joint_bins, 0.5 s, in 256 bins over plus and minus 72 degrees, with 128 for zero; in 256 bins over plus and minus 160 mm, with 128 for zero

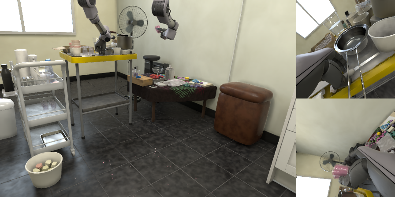R joints -11 -3 88 103 -41 3, 438 -28 988, 26 93 24, 93 -18 -32, 33, tips 15 23 124, 23 71 125, 5 71 125, -12 43 55, -28 40 51. L joints -32 5 80 -47 -40 100, 186 384 765, 0 -1 -100, -47 -88 1, 25, tips 14 -26 124, 22 -67 125, 5 -66 125, -11 -40 67, -27 -38 59. Torso joints 639. Base. Camera -1211 -702 1009, 85 39 -34, 43 -90 4

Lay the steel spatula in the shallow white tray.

128 128 128 128 128 128 48 128 128 128 128 128 128 128 128 128 128 128 128 128 128 128 128 128 128 128 128 128 24 128 125 128 128 131 127 128 131 128 128 128 128 128 128 128 128 128 128 128
